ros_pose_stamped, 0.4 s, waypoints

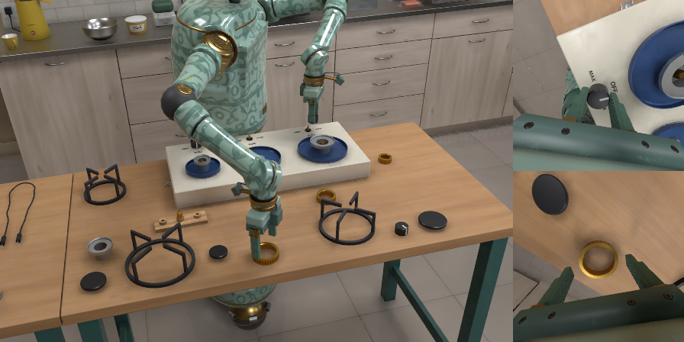R 318 -658 46, -1 0 -100, 18 98 0, 88. L 337 -51 117, 0 0 -100, -5 -100 0, 35. Base. Camera 614 -1701 947, -24 81 -53, 96 26 -4
right_pose: {position: {x: 0.3182, y: -0.6575, z: 0.0460}, orientation: {x: -0.089, y: -0.996, z: 0.000, w: 0.004}}
right_gripper: {position: 0.0884}
left_pose: {position: {x: 0.3372, y: -0.0511, z: 0.1167}, orientation: {x: -1.000, y: 0.025, z: 0.001, w: 0.002}}
left_gripper: {position: 0.0345}
base: {forward: 0.0000, left: 0.0000, turn_left: 0.000}

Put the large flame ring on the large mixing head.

right_pose: {position: {x: 0.3183, y: -0.6574, z: 0.0461}, orientation: {x: -0.090, y: -0.996, z: -0.001, w: 0.004}}
left_pose: {position: {x: 0.3350, y: -0.0554, z: 0.1093}, orientation: {x: -1.000, y: -0.003, z: 0.000, w: -0.002}}
left_gripper: {position: 0.0240}
base: {forward: 0.0000, left: -0.0001, turn_left: 0.000}
